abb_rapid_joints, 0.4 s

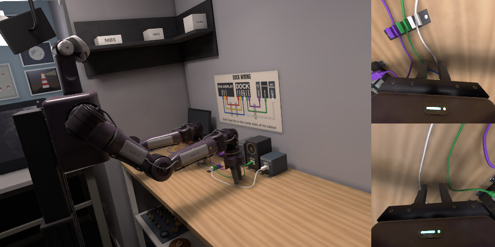R joints 40 -2 -10 57 -4 -94 69, 647 -166 19, 5 -8 -100, 83 56 0, 32. L joints 36 -3 -20 63 35 -98 55, 613 138 19, 4 6 -100, -94 34 -2, 26. Torso joints 787. Base. Camera 71 -1085 554, 36 91 -22, 91 -40 -15
T_ROB_R: MoveAbsJ [39.6,-1.9,-10.1,57.3,-4.3,-94.0,69.1], vmax, fine, tool0;
T_ROB_R: g_MoveTo 32.0;
T_ROB_L: MoveAbsJ [35.6,-3.4,-20.4,63.4,34.7,-98.3,54.8], vmax, fine, tool0;
T_ROB_L: g_MoveTo 25.9;
Set_torso [786.8];
Set_base [0.0,0.0,0.0];

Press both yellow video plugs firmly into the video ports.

T_ROB_R: MoveAbsJ [39.7,-2.0,-10.1,57.4,-4.7,-94.2,68.6], vmax, fine, tool0;
T_ROB_R: g_MoveTo 31.8;
T_ROB_L: MoveAbsJ [35.0,-3.2,-20.3,64.5,33.6,-98.6,53.1], vmax, fine, tool0;
Set_base [0.0,-0.1,0.0];
